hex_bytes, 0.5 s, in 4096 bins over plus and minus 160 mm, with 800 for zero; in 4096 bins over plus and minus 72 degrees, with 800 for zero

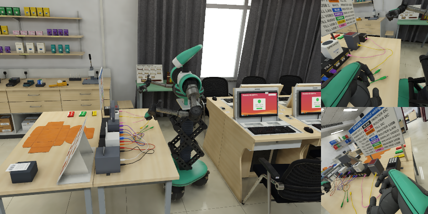R -163 718 2372, 26 41 -88, -96 0 -28, 15, tips 17 26 106, 17 68 108, 6 43 74, -10 40 66, -22 39 60. L -36 801 1842, 36 85 38, 73 -2 -68, 9, tips 18 -30 106, 18 -64 108, 6 -43 75, -10 -40 66, -21 -39 60. Base. Camera 934, 1 35 94, 100 -3 0

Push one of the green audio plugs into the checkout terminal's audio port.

800800800800800800D90800800800800800800800800800800800800800800800800800800800800800E8B80080080080080080080080080080080080080080080080C3C37FE
